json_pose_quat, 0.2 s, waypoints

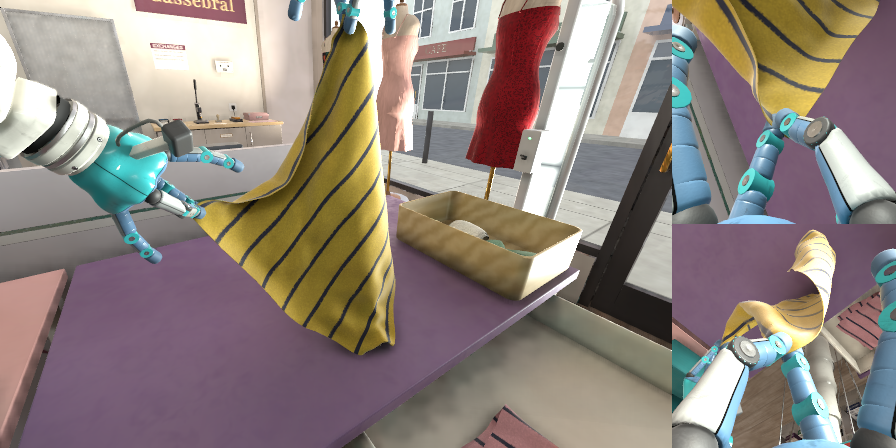R 567 -246 1258, 13 3 -99, -98 -15 -13, 0, tips 0 -2 123, 75 0 121, 0 5 127, -75 0 122. L 542 -23 1036, 40 -59 -70, -91 -31 -27, 0, tips 0 1 124, 75 0 122, 0 -6 128, -75 0 122. Base. Head -25 24. Camera 160 -39 1169, 83 -39 -41, -42 -91 0
{"right": {"position": [0.567, -0.246, 1.258], "rotation": [0.052, -0.756, 0.652, -0.041], "gripper": 0.000, "thumb": [0.000, -0.002, 0.123], "index": [0.075, 0.000, 0.121], "middle": [0.000, 0.005, 0.127], "ring": [-0.075, 0.000, 0.122]}, "left": {"position": [0.542, -0.023, 1.036], "rotation": [0.111, 0.720, -0.576, 0.369], "gripper": 0.000, "thumb": [0.000, 0.001, 0.124], "index": [0.075, 0.000, 0.122], "middle": [0.000, -0.006, 0.128], "ring": [-0.075, 0.000, 0.122]}, "base": [0.000, 0.000, 0.000], "head": [-0.436, 0.419]}

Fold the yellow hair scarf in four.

{"right": {"position": [0.578, -0.249, 1.252], "rotation": [0.053, -0.758, 0.649, -0.041], "thumb": [0.000, 0.023, 0.103], "middle": [0.000, -0.038, 0.092], "ring": [-0.075, 0.000, 0.121]}, "left": {"position": [0.546, -0.002, 1.064], "rotation": [0.064, 0.738, -0.594, 0.313], "thumb": [0.000, -0.025, 0.103], "middle": [0.000, 0.037, 0.092], "ring": [-0.076, 0.000, 0.121]}, "head": [-0.436, 0.417]}
